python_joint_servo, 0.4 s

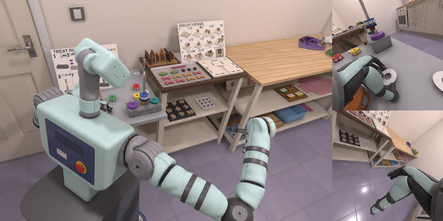R joints -10 84 41 109 110 -90 39, 430 -499 268, 0 0 -100, 100 0 0, 81, tips 13 -10 103, 18 89 104, 3 90 105. L joints 9 40 10 97 111 -98 2, 410 320 -1, -27 -36 -89, -79 61 -1, 26, tips 14 -12 91, 13 -65 92, 6 -36 62. Torso joints 188. Base. Camera -288 -478 942, 67 35 -65, 52 -85 8
right.servo_j([-0.168, 1.459, 0.719, 1.895, 1.920, -1.563, 0.679])
right.gripper.move(0.081)
right.move_thumb(0.013, -0.010, 0.103)
right.move_index(0.018, 0.089, 0.104)
right.move_middle(0.003, 0.090, 0.105)
left.servo_j([0.165, 0.692, 0.166, 1.695, 1.945, -1.714, 0.033])
left.gripper.move(0.026)
left.move_thumb(0.014, -0.012, 0.091)
left.move_index(0.013, -0.065, 0.092)
left.move_middle(0.006, -0.036, 0.062)
torso.move(0.188)
base.move(0.000, 0.000, 0.000)

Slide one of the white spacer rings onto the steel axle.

right.servo_j([-0.168, 1.458, 0.720, 1.895, 1.920, -1.564, 0.679])
left.servo_j([0.165, 0.709, 0.166, 1.713, 1.960, -1.716, 0.055])
left.gripper.move(0.010)
left.move_thumb(0.014, -0.016, 0.090)
left.move_index(0.014, -0.063, 0.091)
left.move_middle(0.006, -0.036, 0.059)
